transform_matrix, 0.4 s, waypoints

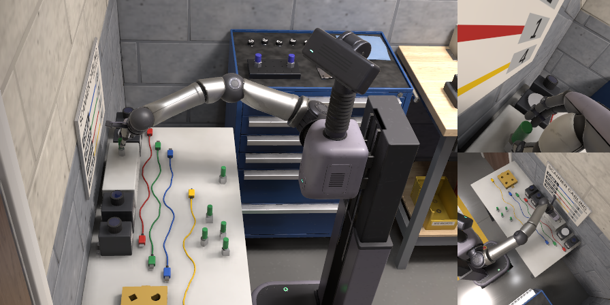R 677 -190 140, 35 0 -94, 0 -100 0, 29, tips 12 18 104, 20 60 105, 5 60 105, -8 34 55. Base. Camera 486 1263 1311, -8 -76 -64, -100 6 5
matrix: 0.935 0.001 0.354 0.677 0.001 -1.000 -0.002 -0.190 0.354 0.002 -0.935 0.140; gripper: 0.029; thumb: 0.012 0.018 0.104; index: 0.020 0.060 0.105; middle: 0.005 0.060 0.105; ring: -0.008 0.034 0.055
base: 0.000 0.000 0.000

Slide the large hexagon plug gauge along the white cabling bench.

matrix: 0.935 -0.008 0.353 0.651 -0.007 -1.000 -0.003 -0.187 0.353 0.000 -0.936 0.161; thumb: 0.012 0.019 0.104; middle: 0.005 0.061 0.105
